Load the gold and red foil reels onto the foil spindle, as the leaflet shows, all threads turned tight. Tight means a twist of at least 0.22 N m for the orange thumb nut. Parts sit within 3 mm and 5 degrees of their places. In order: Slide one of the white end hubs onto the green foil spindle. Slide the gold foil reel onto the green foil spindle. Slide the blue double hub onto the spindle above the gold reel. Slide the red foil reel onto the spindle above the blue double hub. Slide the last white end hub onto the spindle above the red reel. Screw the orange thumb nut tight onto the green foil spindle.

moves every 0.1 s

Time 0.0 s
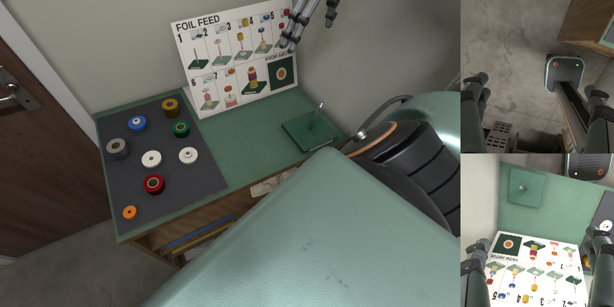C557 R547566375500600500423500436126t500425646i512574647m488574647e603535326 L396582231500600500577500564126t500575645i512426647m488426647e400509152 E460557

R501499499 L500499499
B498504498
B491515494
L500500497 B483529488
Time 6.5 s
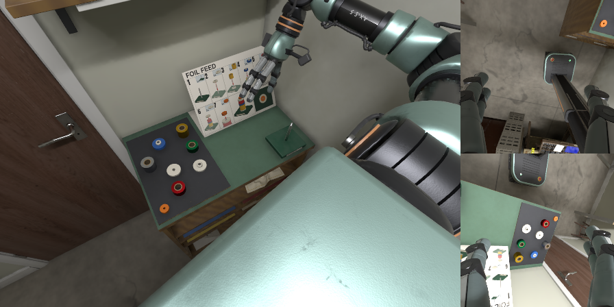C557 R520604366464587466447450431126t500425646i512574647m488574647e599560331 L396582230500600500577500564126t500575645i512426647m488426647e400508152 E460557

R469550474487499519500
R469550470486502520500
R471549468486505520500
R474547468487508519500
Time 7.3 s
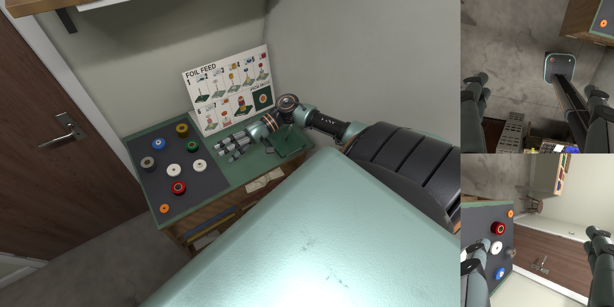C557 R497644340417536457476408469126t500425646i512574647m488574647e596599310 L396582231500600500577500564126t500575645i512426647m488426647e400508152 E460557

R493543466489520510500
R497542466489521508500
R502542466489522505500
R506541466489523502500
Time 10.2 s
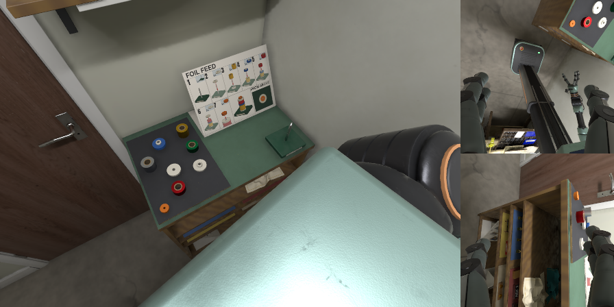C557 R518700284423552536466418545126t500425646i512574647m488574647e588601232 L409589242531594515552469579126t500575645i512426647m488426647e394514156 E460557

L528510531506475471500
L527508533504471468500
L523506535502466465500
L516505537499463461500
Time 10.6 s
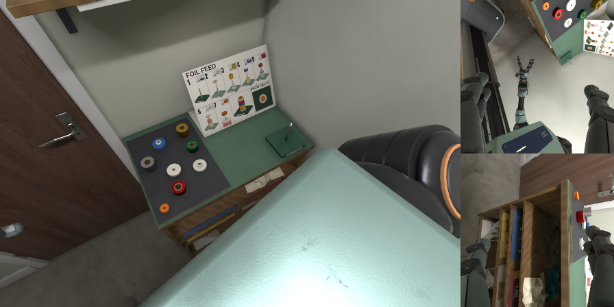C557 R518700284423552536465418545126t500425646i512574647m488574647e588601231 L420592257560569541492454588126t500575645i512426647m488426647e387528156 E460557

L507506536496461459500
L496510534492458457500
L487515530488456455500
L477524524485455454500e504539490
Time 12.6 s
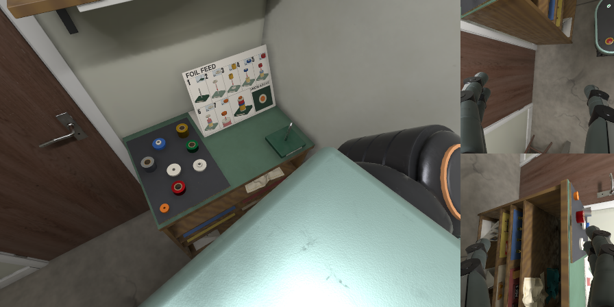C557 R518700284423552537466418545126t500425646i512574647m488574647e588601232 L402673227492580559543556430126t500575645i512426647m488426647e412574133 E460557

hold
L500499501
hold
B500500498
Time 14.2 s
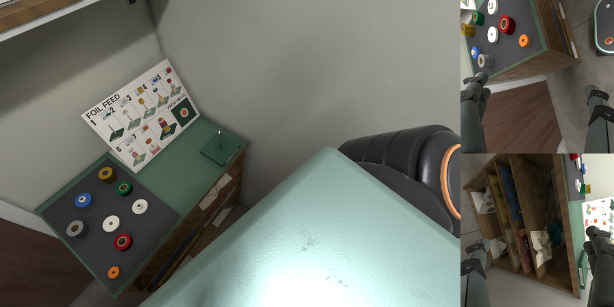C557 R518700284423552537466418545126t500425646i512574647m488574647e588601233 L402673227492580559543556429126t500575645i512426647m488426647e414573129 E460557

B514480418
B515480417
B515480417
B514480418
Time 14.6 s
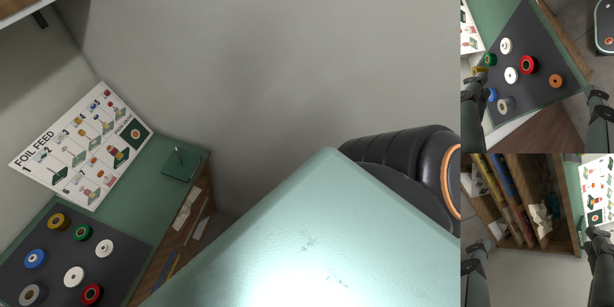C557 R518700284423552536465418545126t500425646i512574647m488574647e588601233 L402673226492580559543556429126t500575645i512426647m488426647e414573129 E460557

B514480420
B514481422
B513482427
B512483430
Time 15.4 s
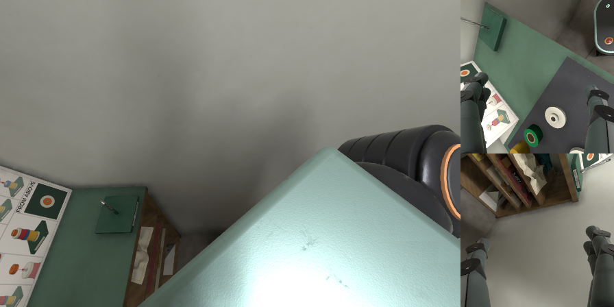C557 R518700284423552536466418545126t500425646i512574647m488574647e588601232 L402673226492580559543556429126t500575645i512426647m488426647e413573130 E460557

B507491463
B505494472
B504496481
B502498490
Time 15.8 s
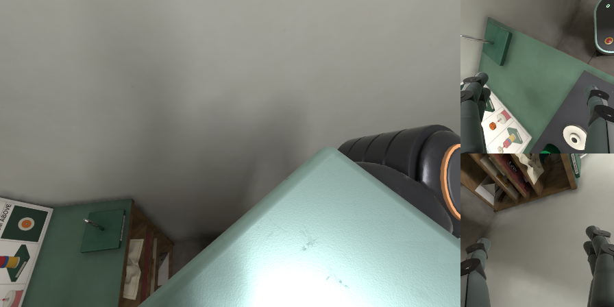C557 R518700284423552536466418545126t500425646i512574647m488574647e588601232 L402673226492580559543556429126t500575645i512426647m488426647e411573132 E460557

hold
hold
hold
hold
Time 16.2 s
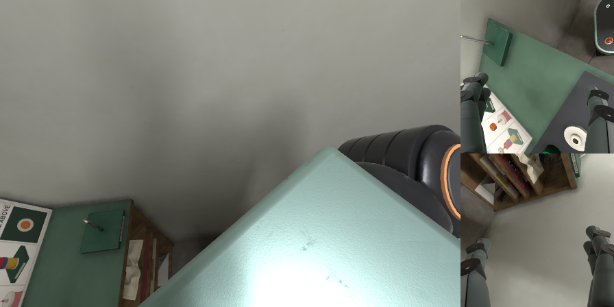C557 R518700284423552537466418545126t500425646i512574647m488574647e588601232 L402673227492580559543556429126t500575645i512426647m488426647e411573133 E460557

hold
E501500
E513501
E536502
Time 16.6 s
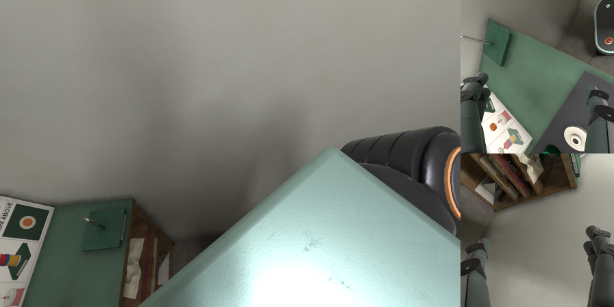C557 R519700284424552539467418546126t500425646i512574647m488574647e588601230 L402673229493580559541556428126t500575645i512426647m488426647e409573135 E461557

E568504
E600506
E627508
E645509
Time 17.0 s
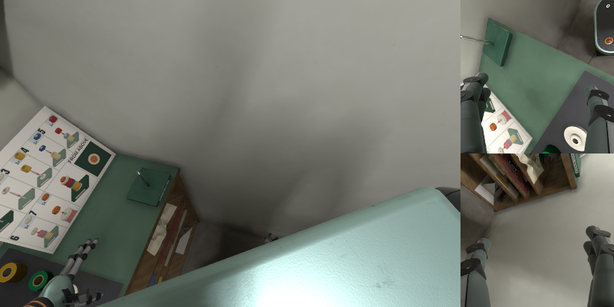C559 R539700272447552567489418556126t500425646i512574647m488574647e579601194 L409672271519580557508556418126t500575645i512426647m488426647e377573183 E486558

E655509
E655509
E644508
E625507
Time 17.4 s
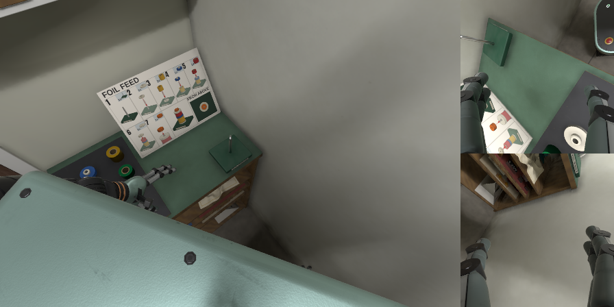C561 R555699241498552585525418551126t500425646i512574647m488574647e539600155 L451672319549580534456556430126t500575645i512426647m488426647e372572269 E523560

E595506
E560504
hold
hold
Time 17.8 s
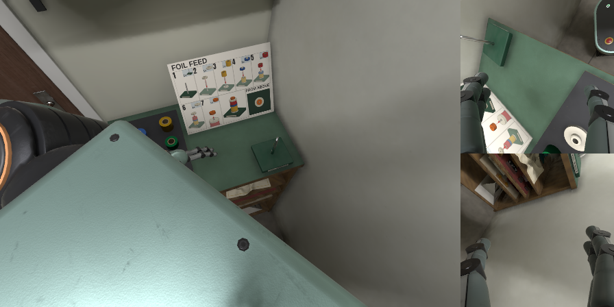C562 R555699227521552583537418543126t500425646i512574647m488574647e517600148 L475671329556580520439556444126t500575645i512426647m488426647e386572302 E539561

hold
hold
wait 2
L494505504499499503500t500498500i500502500m500502500
L486511509498498507500t500490500i500510500m500510500
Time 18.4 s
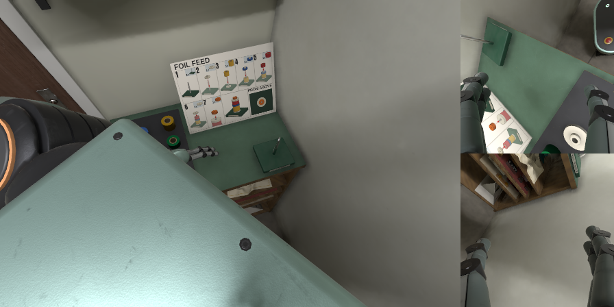C562 R555699226521552583538418542126t500425646i512574647m488574647e516600147 L475672330555581519438555444126t500575646i512427647m488427647e386572303 E539561

L477515515495496514500t500488500i500512500m500512500
L468517520492494520500t500489500i500511500m500511500
L461515526490491524500t500492500i500511500m500511500
L459510527489490526500t500494500i500511500m500511500
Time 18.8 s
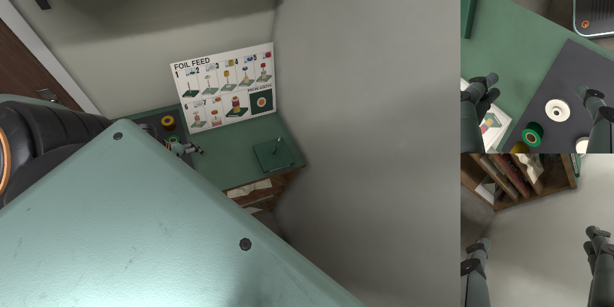C562 R555699226521552583538418542126t500425646i512574647m488574647e516600147 L461680339530594514432531434103t500561646i512441647m488441647e388572308 E539561

L462506524489491523500t500495500i500511500m500511500
L468505519490493517500t500494500i500510500m500510500
L478507513493494512500t500493500i500504500m500504500
L490509506496496507500t500492500i500504500m500504500
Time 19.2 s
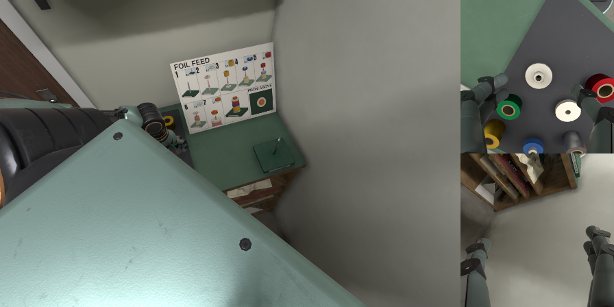C562 R555699226521552583538418542126t500425646i512574647m488574647e516600147 L447683347503600501435503424084t500554646i512453647m488453647e391580308 E539561

L496507502t500499500i500501500m500501500
Lt500494500i500509499m500509499
Lt500499500i500501500m500501500
Lt500498500i500501500m500501500
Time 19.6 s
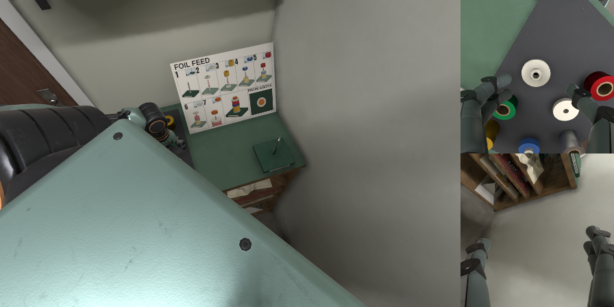C562 R555699226521552583538418542126t500425646i512574647m488574647e516600147 L445685348501600500437500423073t500548646i512458646m488458646e393585305 E539561

L501499500t500498499i500497500m500497500
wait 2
L502498500
hold
L501499500500500501500
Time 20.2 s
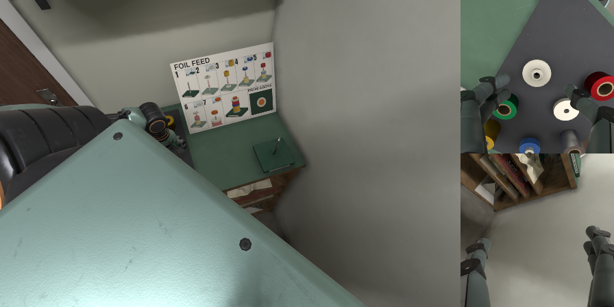C562 R555699226521552583538418542126t500425646i512574647m488574647e516600147 L446685348501600500437500423074t500546645i512455647m488455647e393585305 E539561

hold
L501499499
L501502499
L501508499
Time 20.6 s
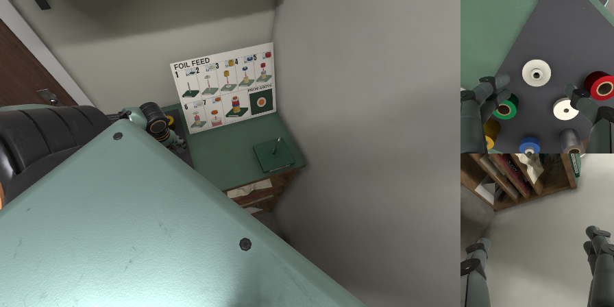C562 R555699226521552583538418542126t500425646i512574647m488574647e516600147 L446685348500600500437500423074t500546645i512455647m488455647e393586304 E539561

L501515499
L500520499
L500519499
L501516499
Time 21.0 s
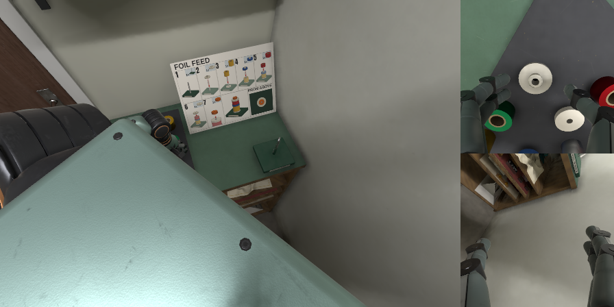C562 R555699226521552583538418542126t500425646i512574647m488574647e516600147 L445693347500600500437500423074t500546645i512455647m488455647e397596298 E539561

L501510499
hold
hold
hold
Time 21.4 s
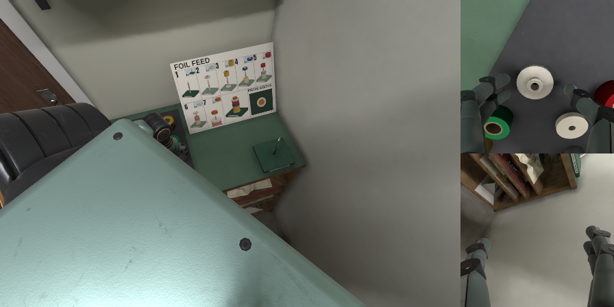C562 R555699226521552583538418542126t500425646i512574647m488574647e516600147 L445695347500600500437500423074t500546645i512455647m488455647e399599296 E539561

L501499500
L501500500
L501503500
L501505500
L501505500
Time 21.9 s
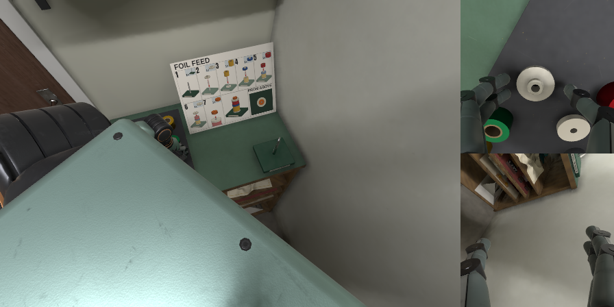C562 R555699226521552583538418542126t500425646i512574647m488574647e516600147 L446697347500600500437500423074t500546645i512455647m488455647e400600295 E539561

L501505500
L500505500
L500505500
L501505500
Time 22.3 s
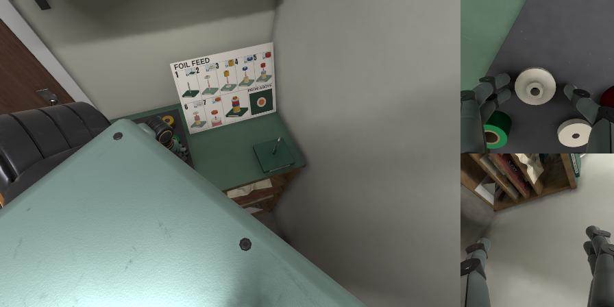C562 R555699226521552583538418542126t500425646i512574647m488574647e516600147 L445700348500600500437500423074t500546645i512455647m488455647e401602294 E539561

L501505500
L501499500
L500499499
hold
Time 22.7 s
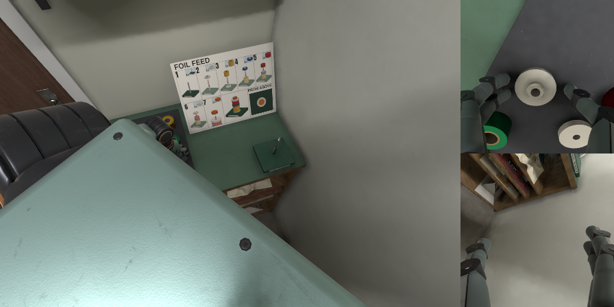C562 R555699226521552583538418542126t500425646i512574647m488574647e516600148 L446700348500600500437500423074t500546645i512455646m488455646e402603294 E539561

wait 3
Lt500498500i500502500m500502500
Lt500495500i500505500m500505500
Lt500495500
Lt500495500i500505500m500505500
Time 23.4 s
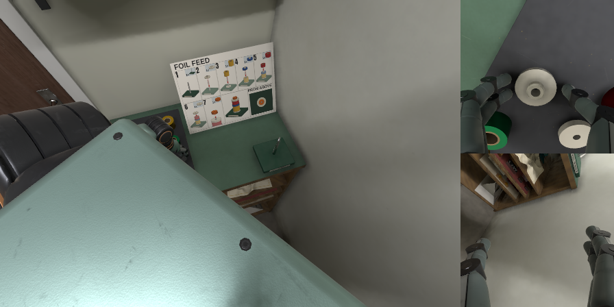C562 R554699226521552583538418542126t500425646i512574647m488574647e516600147 L446700348500600500437500423067t500542645i512458646m488458646e402603294 E539561

Lt500495500i500505500m500505500
Lt500495500i500505500m500505500
Lt500495500i500505500m500505500
Lt500495500i500505500m500505500
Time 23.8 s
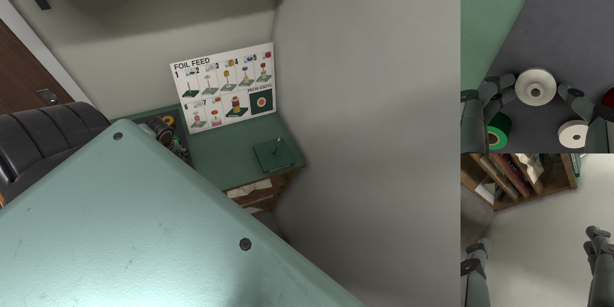C562 R554699226521552583538418542126t500425646i512574647m488574647e516600147 L446700348500600500437500423057t500537645i512463646m488463646e402603294 E539561

Lt500495500i500505500m500505500
Lt500495500i500505500m500505500
Lt500496500i500505500m500505500
Lt500499500i500501500m500501500
Lt500496500i500502500m500503500
Lt500493498i500505499m500505499
Lt500491498i500507499m500507499
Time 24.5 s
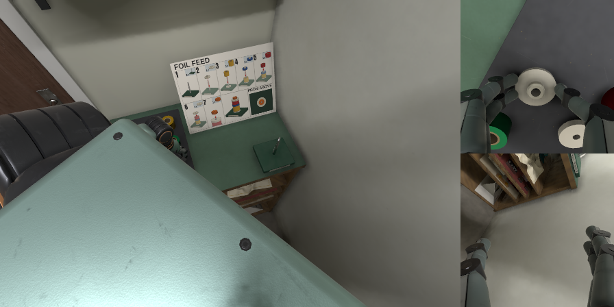C562 R555699226521552583538418542126t500425646i512574647m488574647e516600147 L445700348500600500437500423049t500532645i512466646m488466647e401603294 E539561

L501493500
L501484500t500491499i500507499m500508499
L508474502t500491498i500507499
L518467503500499500500
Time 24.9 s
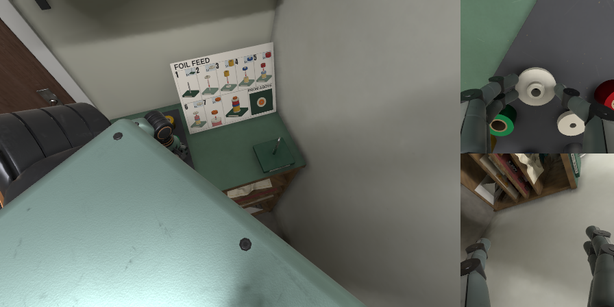C562 R555699226521552583538418542126t500425646i512574647m488574647e517600147 L448692348500600500437500423048t500532645i512467646m488467647e399598297 E539561

L529465505500497500500
L538465506499496500500
L544469507499496500500
L546471508500496500500
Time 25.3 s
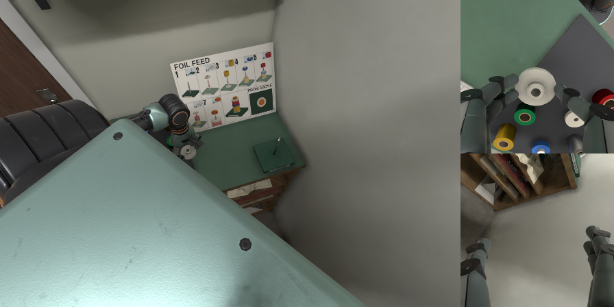C562 R555699226521552583538418542126t500425646i512574647m488574647e516600147 L464678351500600500441500419048t500531645i512467646m488467647e403602301 E539561

L548474508500496500500
L549476509500496500500
L551479509500496500500
L552481509500496500500
